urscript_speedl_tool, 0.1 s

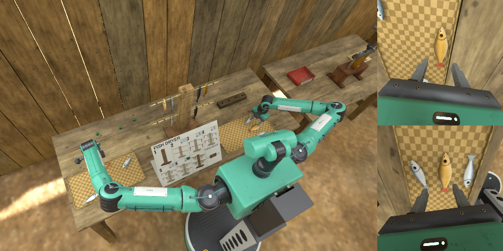R 567 1403 968, -7 100 -3, 65 2 -76, 56. L -411 1405 624, 6 100 3, -40 0 92, 55. Base. Camera 1481, 6 84 54, 100 -8 0

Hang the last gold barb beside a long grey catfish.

speedl(in_tool([0.029, 0.036, 0.035, -0.04, 0.18, 0.36]), a=5) # right
rq_move(125) # right
speedl(in_tool([0.048, -0.009, 0.032, -0.03, 0.17, -0.38]), a=5) # left
rq_move(128) # left
set_base([0.000, 0.000, 0.00])
